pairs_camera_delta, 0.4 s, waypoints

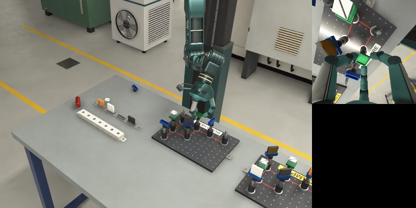R 184 41 1346, -2 81 59, 63 -44 63, 37, tips 0 -27 152, 23 14 153, -23 13 152. Base. Camera 1768, 2 -81 -59

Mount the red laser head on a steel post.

position x=-10 y=-37 z=-22 rotation rx=-0.2 ry=+0.8 rz=+0.6 grip=+12 thumb thumb_x=+0 thumb_y=-5 thumb_z=+1 index index_x=+5 index_y=+3 index_z=+0 middle middle_x=-6 middle_y=+3 middle_z=+0
